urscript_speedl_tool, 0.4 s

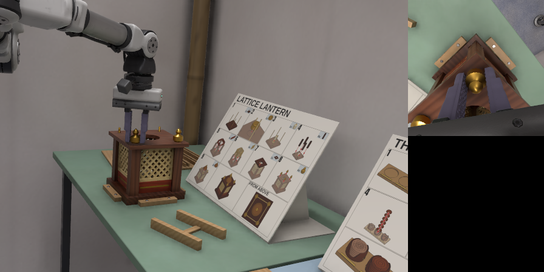R -144 253 1066, 0 100 1, -100 0 1, 25. Base. Camera 420, 2 22 98, 100 -9 0

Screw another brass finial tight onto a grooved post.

speedl(in_tool([0.000, 0.000, 0.000, 0.00, 0.00, -0.07]), a=5)
rq_move(163)
set_base([0.000, 0.000, 0.000])
